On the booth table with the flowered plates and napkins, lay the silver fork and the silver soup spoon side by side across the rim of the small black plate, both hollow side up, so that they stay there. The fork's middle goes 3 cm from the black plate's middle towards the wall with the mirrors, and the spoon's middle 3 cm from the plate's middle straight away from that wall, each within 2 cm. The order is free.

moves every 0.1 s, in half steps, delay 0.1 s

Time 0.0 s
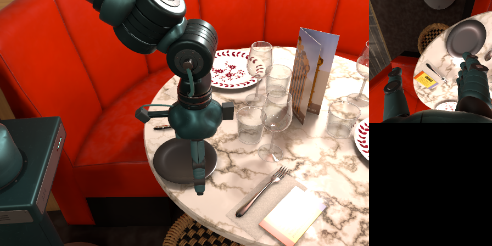C542 R501634375500600500495500600126t500424645i535574647m512574647r488574647l465574647

hold
Ri500503499l500503499
Ri500511495l500511495
Ri500517491l500517491
Ri500520489l500520489
Ri500514491l500514491
Ri500513490l500513490
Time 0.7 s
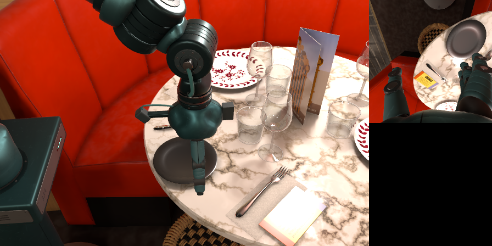C542 R501634375500600500495500600126t500424645i535595636m512574647r488574647l465595636

Ri500506495l500506495
Ri500509492l500509492
Ri500506494l500506494
R496504514t500504500m500496500r500496500
R489512533t500507500m500493500r500493500
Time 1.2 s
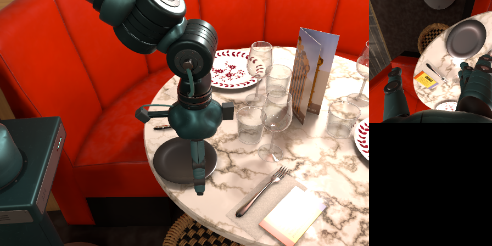C542 R500635376500600500495500600126t500424645i535599632m512573647r488573647l465599632

R483520563t500510500m500490500r500490500
R478528586t500511500m500490500r500490500
R471536606t500510499m500490499r500490499
R469538613503500500500t500508499m500489499r500489499
R467538617t500507500m500489500r500489500
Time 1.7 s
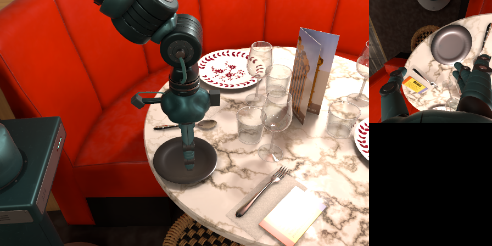C542 R494642399500600500495500600101t500438645i535598633m512557647r488557647l465598633

R469538616t500506500m500489500r500489500
R467540617503498500500t500507499m500489498r500489498
R469538616t500508499m500488493r500488493
R469540616t500509499m500488489r500488489
R469544610503500500500t500509500m500489486r500489486
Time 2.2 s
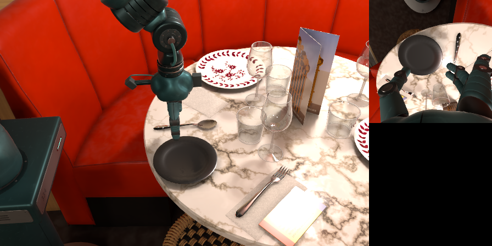C542 R486653429500600501495499600074t500446644i535598633m512538641r488538641l465598633

R471548600t500510497m500490490r500490490
R475556589t500511493m500490494r500490494
R482556567t500511490m500490498r500490498
R491550535t500510488m500494500r500494500
R496536514t500509489m500495500r500495500
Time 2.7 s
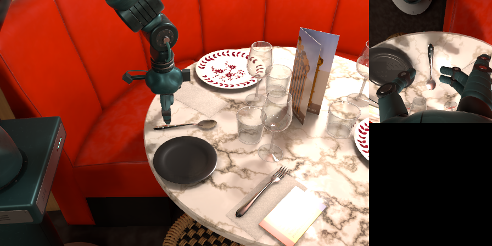C542 R480666449500600502495498600044t500462636i535598633m512524631r488524631l465598633

R498522504t500509492m500496500r500496500
R500510500t500509496m500497500r500497500
R501504499t500508499
Rt500508501
Rt500504500i500504496m500499499r500499499l500504496
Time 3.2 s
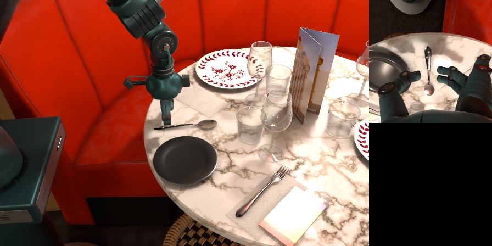C542 R480670449500600502495498600029t500473628i535598633m512520631r488520631l465598633

Rt500505498i500502498m500496498r500496498l500502498
R500504500t500502500i500504496m500501500r500501500l500504496
R499526499t500502499m500499500r500499500
R497548497t500501501i500504497m500502501r500502501l500504497
R497556497
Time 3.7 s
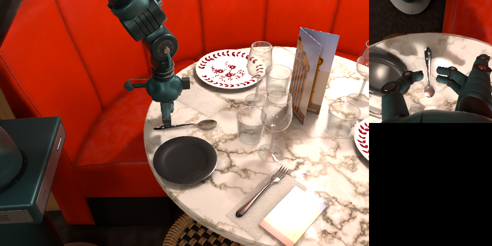C542 R480674449500600502495498600025t500476628i535598633m512519630r488519630l465598633

R499550499i500504496l500504496
R499534499t500501500i500503497l500503497
R499520499
hold
hold
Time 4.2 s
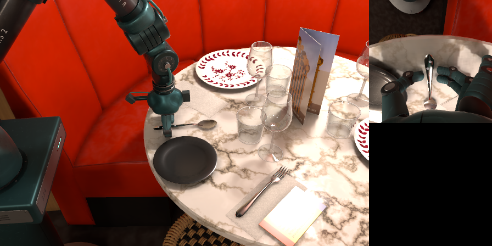C542 R479682449500600502495498600025t500477628i535602629m512520630r488520630l465602629

Rt500501501m500498500r500498500
Rt500504501m500495500r500495500
hold
Rm500495500r500495500
Rt500503500m500495500r500495500
Rt500503500m500495500r500495500
Rm500495500r500495500
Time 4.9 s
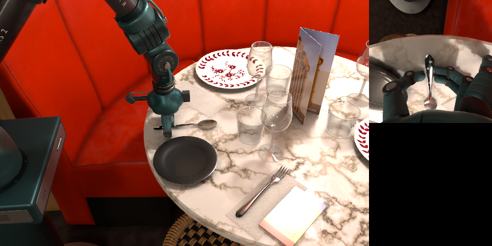C542 R479682448500600502495498600015t500480628i535602629m512514630r488514630l465602629

R500504503t500504501m500495501r500495501
Rt500500501m500501500r500501500
Rt500505498i500497502m500496498r500496498l500497502
Rt500510494i500494505m500492495r500492495l500494505
Rt500513492i500494505m500489493r500489493l500494505
Ri500494505m500490494r500490494l500494505
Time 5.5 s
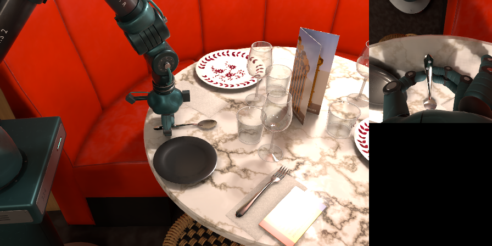C542 R479682449500600502495498600010t500482627i535599632m512511630r488511630l465599632

Rt500514493i500494505m500489494r500489494l500494505
Ri500494505l500494505
Ri500494505l500494505
Ri500494505m500488494l500494505
hold
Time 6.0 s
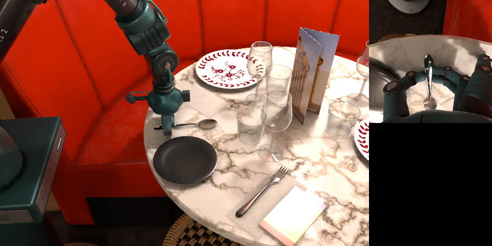C542 R479682449500600503495497600009t500483627i535597634m512511630r488511630l465597634

R499498499i500492505r500488494l500492505
R499490499
R500474497
R501456499l500493504
R500448500l500493504
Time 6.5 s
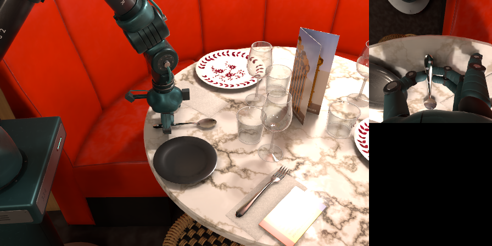C542 R479678449500600503495497600009t500483628i535586642m512510630r488510630l465589640

R500452500
R500466500l500493503
R500478500
R500490500l500495502
R500496500
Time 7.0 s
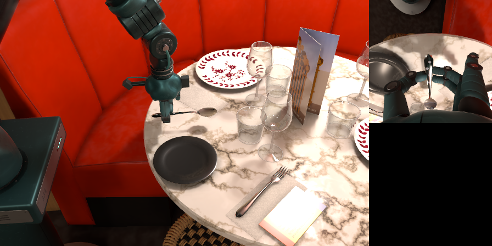C542 R479669449500600502495498600009t500483628i535584643m512510630r488510630l465579644

hold
hold
R500498476503500500500
R500498449506500500500
R502498415508500501500
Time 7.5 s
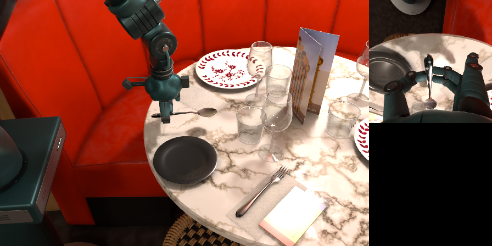C542 R479668444499600504495496600009t500483628i535584643m512510630r488510630l465578645

R502498397508500501500
R501496384510502499500
R503498383510502499500
R503506385508500501500
R501516395508500501500
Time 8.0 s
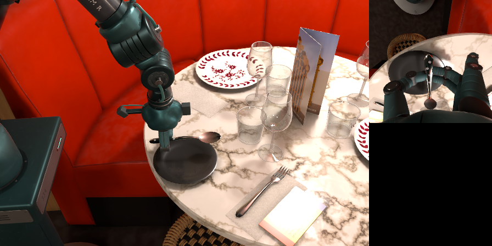C542 R480668415499599513495487599009t500483628i535584643m512510630r488510630l465578645

R500532436506500500500
R500544473
R501540499
R501526501
hold
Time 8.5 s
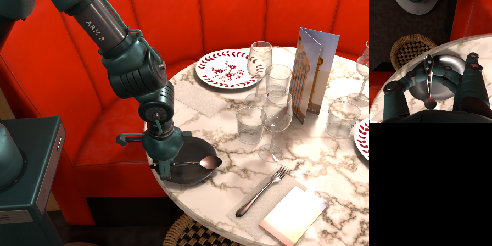C542 R480677406499599516495484599009t500483628i535584643m512510630r488510630l465578645

R500502500
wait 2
Rt500507497i500503499m500494497r500494497
R500498500t500500499i500501500m500499500r500499500
Rt500499500m500501500r500501500
Ri500498501
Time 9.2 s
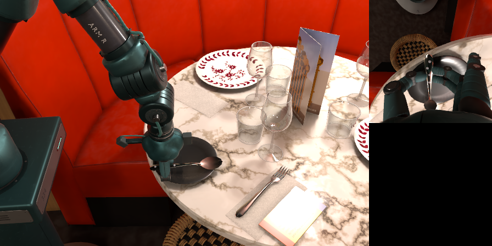C542 R480677406499599515495485599010t500482628i535585643m512511631r488511631l465578645

Rt500499500i500499500m500501500r500501500
Rt500499500m500502500r500502500l500502499
Rt500495500i500503498m500506500r500506500l500506497
R500498500t500493501i500510494m500508500r500508500l500513493
R500490500t500495501i500513491l500514492
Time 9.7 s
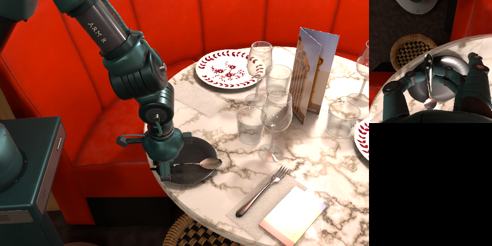C542 R480677406499599515495485599016t500480628i535585642m512515631r488515631l465581643

R501478499t500498501i500514490l500513492
R507456496500496500500i500509492l500511492
R522446491500490500500i500508493l500509494
R559460477497478500500i500504497l500507495
R596486460494464500500i500505496l500505496
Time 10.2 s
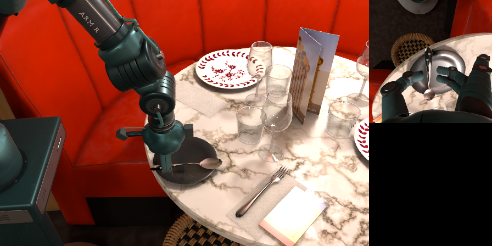C542 R484668405499599515490485598025t500477628i535598634m512520631r488520631l465599632

R616500453492458499500
R618504452492456497500i500503497
R618506452492456497500l500502498
R615508452493456495500i500502498l500503497
R610506456493458495500i500503497
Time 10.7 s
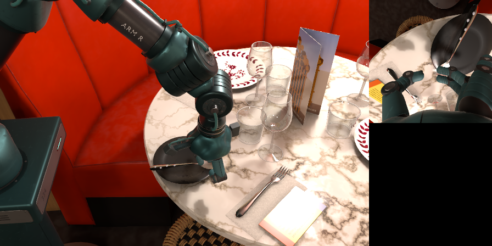C542 R513668393496600508454491588025t500477628i535600631m512520631r488520631l465600631

R602506458493462495500
R577504469496470496500
R555504478497480497500
R533500486497488497500
R517500493499494499500
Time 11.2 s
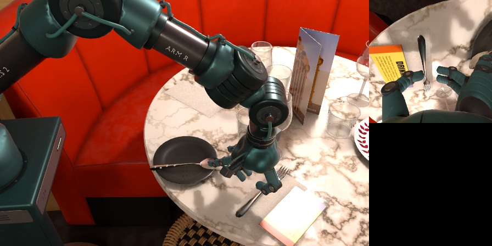C542 R534669384496600503431495572025t500477629i535600631m512520631r488520631l465600631

R507500496
hold
R500500500499500499500
hold
hold
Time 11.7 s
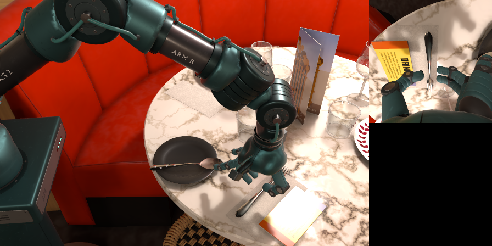C542 R536669384497600502430497571025t500477629i535600631m512520631r488520631l465600631

R500516500
R500538503
R500554503
R500552500
R500540500
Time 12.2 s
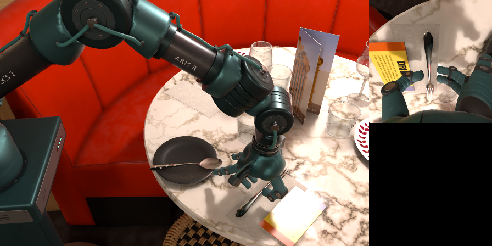C542 R536677384497600502430497571025t500477629i535600631m512520631r488520631l465600631

R500524500
R500512500
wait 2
Ri500502498m500499500r500499500l500502498
Rt500504501m500496500r500496500
Rt500505500m500495499r500494499
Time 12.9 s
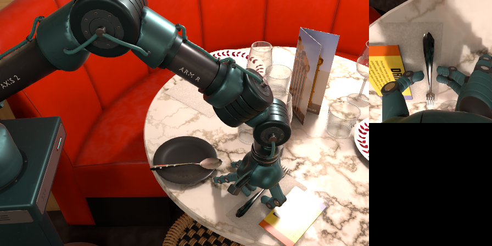C542 R536681384498600502430497571023t500478628i535600632m512519631r488519631l465600632

Ri500503497m500495499
Rt500504500m500495500r500495500
Rt500503500m500495500r500495500
Rt500503500m500495500r500498500
Rt500499500m500499500
